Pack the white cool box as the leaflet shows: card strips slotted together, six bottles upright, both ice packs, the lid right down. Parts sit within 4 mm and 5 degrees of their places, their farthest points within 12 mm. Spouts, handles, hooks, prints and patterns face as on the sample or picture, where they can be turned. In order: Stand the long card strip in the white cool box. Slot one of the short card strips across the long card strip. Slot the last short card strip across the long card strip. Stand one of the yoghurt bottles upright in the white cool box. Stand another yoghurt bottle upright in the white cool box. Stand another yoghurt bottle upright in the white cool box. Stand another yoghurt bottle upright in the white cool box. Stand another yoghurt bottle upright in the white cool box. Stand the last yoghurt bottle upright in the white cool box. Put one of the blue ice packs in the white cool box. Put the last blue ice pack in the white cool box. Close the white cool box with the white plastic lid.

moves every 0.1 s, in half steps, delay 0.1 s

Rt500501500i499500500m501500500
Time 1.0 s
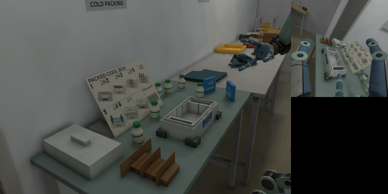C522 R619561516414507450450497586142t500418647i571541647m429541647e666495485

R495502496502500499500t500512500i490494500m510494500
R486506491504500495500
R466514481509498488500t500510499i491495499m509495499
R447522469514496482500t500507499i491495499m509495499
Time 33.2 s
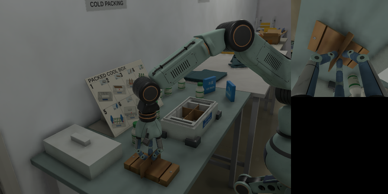C522 R497624419500600500418501557012t500487647i513508647m488507647e573527447

Rt500505500i495497500m505497500
Rt500501500i495497500m501499500
R500500500t500500499i494496499
Rt500505498i495497497m505496497
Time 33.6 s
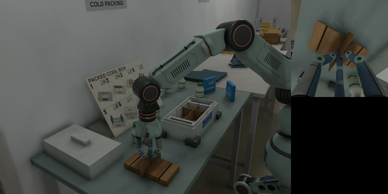C522 R497624419500600500418500557006t500490648i510506648m491506648e573527447

Rt500510495i492495494m511493494
Rt500514493i488492491m515491491
R500494500t500514493i487491491m514491491
R500482500
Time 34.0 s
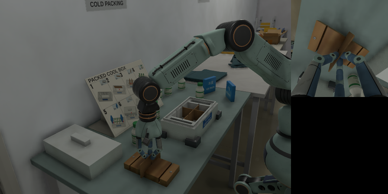C522 R497624419500600500418501557002t500491647i507505647m493505647e573527447

R500464500500504500500t500512494m512490492
R502448503500510500500
R507440510500520500500
R513444520500528500500
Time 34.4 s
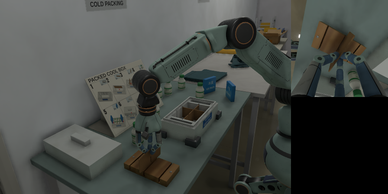C522 R497616419500600500420501560001t500491647i507505646m493505647e575525448

R521452532500534500500
R527462540500536500500
R533470548500536500500i489490492
R535476554502536499500
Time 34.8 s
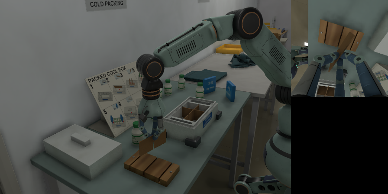C522 R501606426500600499437500577001t500491647i507505646m493505647e581517452

R538480559502536499500i487491491m513491491
R541486562500538500500
R544490562500536500500
R547492567500536497500
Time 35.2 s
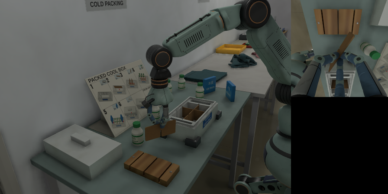C522 R511601440499600500464500593001t500491647i507505646m494505646e593508461

R546494568500536497500
R546494568500536500500
R547494570500536500500
R548494572502536499500
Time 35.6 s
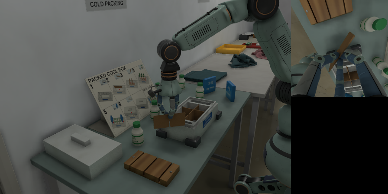C522 R519600453500600499487501599001t500491647i507505646m494505646e600504465

R547496570502536499500
R544496567500536500500
R547496570500536500500
R547498567502536499500
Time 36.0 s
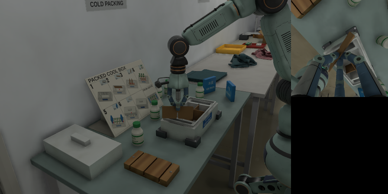C522 R529599469500600499514501599001t500491647i507505646m494505646e609500470

R544500567502536499500
R542502563502536499500
R539508556502534499500
R532514546502532499500
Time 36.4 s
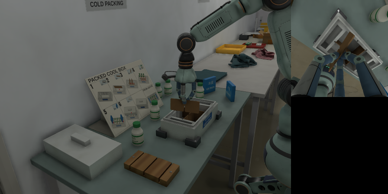C522 R539599484500600499541501591001t500491647i507505646m494505646e617497472

R521518532500524500500
R509522516500514500500
R502518503
R500508500
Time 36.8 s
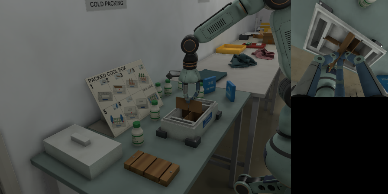C522 R544602491500600499557501582001t500491647i507505646m494505646e618497472

hold
hold
R500502500499500498500
R500506497
R500508497497500500500
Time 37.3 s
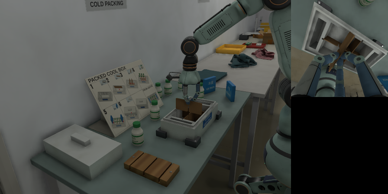C522 R544603491500600499557501582001t500491647i507505646m494505646e617497473

R500508497497500500500
R502506499
R500506500
R500508500
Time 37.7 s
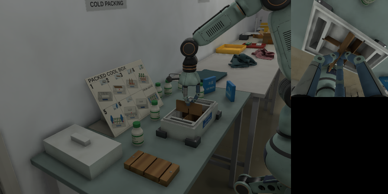C522 R544605490501600498557502582001t500491647i507505646m494505646e616498473

R500508500
R500508500
hold
hold
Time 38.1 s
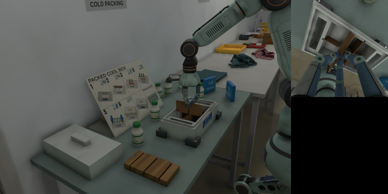C522 R544606490501600498557502582001t500491647i507505646m494505646e616498473

hold
R500500500
R500494500
R500492500
R500490500
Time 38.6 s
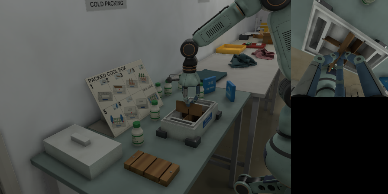C522 R544606490501600498557502582001t500491647i507505646m494505646e616498473

hold
hold
hold
R500502500497500500500
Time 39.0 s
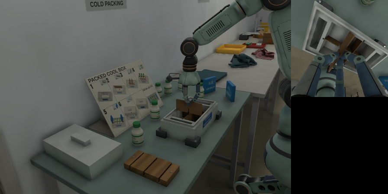C522 R544604490501600498557502582001t500491647i507505646m494505646e617497473

R500506500496500501500
R498508501
R500508500498500501500
R500506500
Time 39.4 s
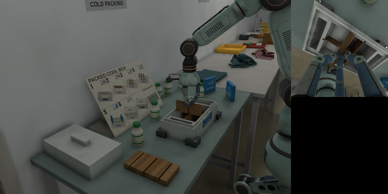C522 R544606490500600496557503582001t500491647i507505646m494505646e616498473

R500506500
hold
R500502500
Rt500513493i488491492m512490492
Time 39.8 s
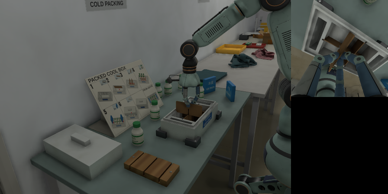C522 R544607490500600495557504582001t500491647i507505646m494505646e616498473

hold
R500502500
R500510500i487491491m513491491
R500520500
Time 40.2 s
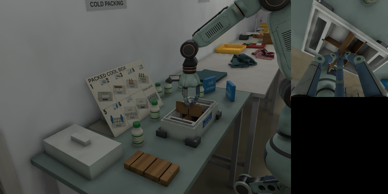C522 R544607490500600495557504582001t500491647i507505646m494505646e616498473

R500530500
R500536500
R500534500500502497500
R500524500
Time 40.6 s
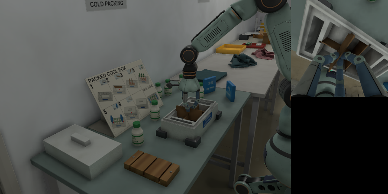C522 R544614490500600495557504582001t500491647i507505646m494505646e613499474

R500514500500500500500
hold
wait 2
R500498500t500506497i493495496m507495496
Rt500499500i499500500m501500500
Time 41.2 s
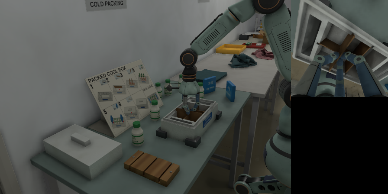C522 R544616490501600495557503582001t500491647i507505646m494505646e611500475

R500498500t500498500i502501500m498501500
R500496500t500496500i504502500m497502500
R500488500t500494499i506503499m494503499
R500480500m494502500
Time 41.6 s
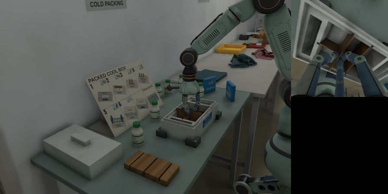C522 R544616490501600495557503582006t500488647i509507647m492507647e611500475

R500474500t500498500i503501500
R499474498
R492484493506500501500m499500500
R488496487508500501500
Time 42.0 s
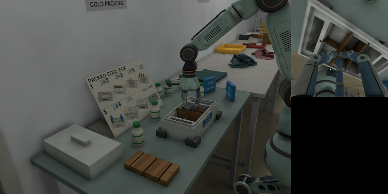C522 R544610490501600495557503582016t500484647i513509646m486509647e614499474

R492508489
R498516497
R500522500
R500526500
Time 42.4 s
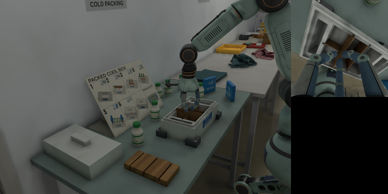C522 R542612488500600499557501582016t500484647i513509646m486508647e613499474

R500526500
R500522500i501500500
R500512500
R500504500501500502500i501500501
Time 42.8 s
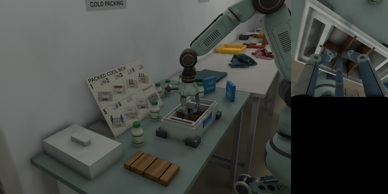C522 R542617488500600499557501582016t500484647i513508646m486508646e610500474

hold
Rm500500501
R500500500t500493499i505503500m495503500
R500490500t500485499i512507500m489506500
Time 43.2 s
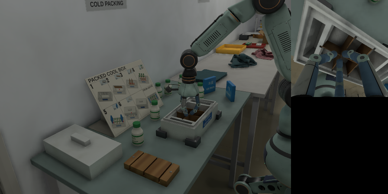C522 R542617488499600500557501582016t500484647i514508647m486508647e610500474

R497476502500498500500t500488500i513507500m488507500
R486460511505492504500t500494500i507504500m493504500
R471454524510484507500t500500501i501501500m498501500
R450460540514476512500
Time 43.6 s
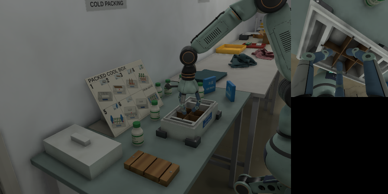C522 R541612490498600501555500583041t500471646i525514647m476514646e612499474

R430468554515472514500t500501500
R421476561517470513500
R418482563518470514500
R420486564518472514500
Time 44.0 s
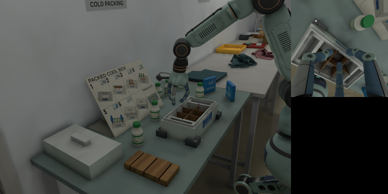C522 R525604502487598512535494593040t500472646i524514647m476514646e607502476

R422488563518472514500
R429498555516472515500
R443508544515476514500
R466514528510484510500
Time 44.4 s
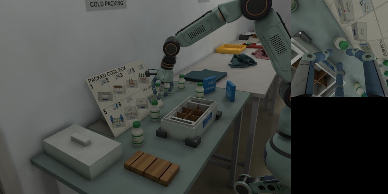C522 R510602513475595518519486597040t500472646i524514647m476514646e601505478

R486516511506490505500
R497512502
hold
hold
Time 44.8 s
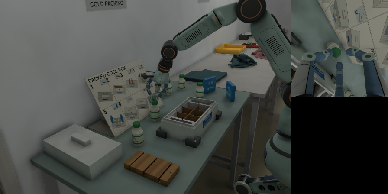C522 R505605517470593521511482598040t500472646i524514647m476514646e598507480

hold
R500508500
R500518500500500503500
R500532500
R500538500
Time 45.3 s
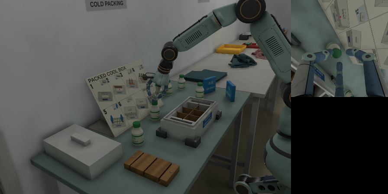C522 R505608517468593521511482598040t500472646i524514647m476514646e597508480

R500534500
R500524500
hold
hold
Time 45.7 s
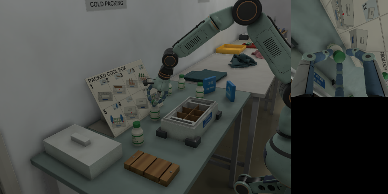C522 R505614517468593521511482598040t500472646i524514647m476514646e595509481

hold
Rt500505500i496497500m504498500
hold
R500498500t500505500i496497500m504498500
Rt500505500i495498500m504497500
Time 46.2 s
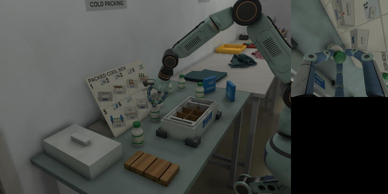C522 R505614517468593521511482598033t500476646i522512647m478513646e595509481

R502496499t500499500i500500499m504497500
Rt500503499i496497498m503498499
R501498502t500508496i490494495m509495495
R501496502t500511495i487493494m512494494
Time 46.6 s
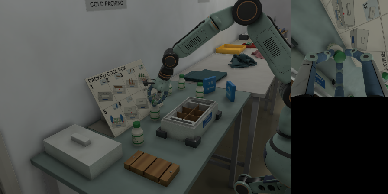C522 R505614517469593521511482598031t500476647i521512647m480511647e596509481

R500486500t500511496m512494494
R502474499t500511495i487492494m513493493
R507446500t500512495i485491493m515491492
R519420499t500511495i487492494m513492493
